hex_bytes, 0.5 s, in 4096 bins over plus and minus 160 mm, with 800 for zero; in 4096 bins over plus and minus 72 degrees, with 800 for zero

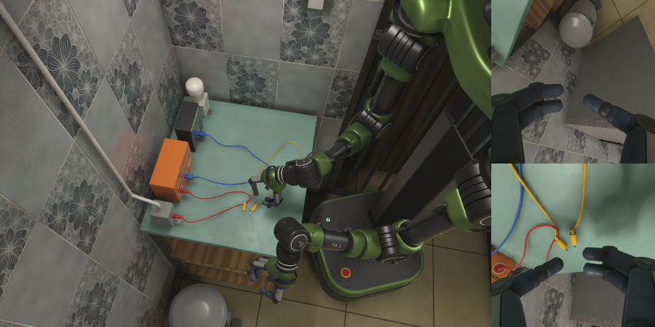R 21 1306 545, -40 89 -23, 78 20 -59, 24, tips 0 -21 130, 12 20 130, -12 20 130. L 7 1204 230, -55 82 -12, 48 20 -86, 24, tips 0 21 130, 12 -20 130, -12 -20 130. Base. Camera 2156, -2 89 46, 100 2 0

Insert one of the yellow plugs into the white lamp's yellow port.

83C7FD9C872693781CCE7800800800800800800800800800800800800800800800CDE800800800800800800800800800800800800
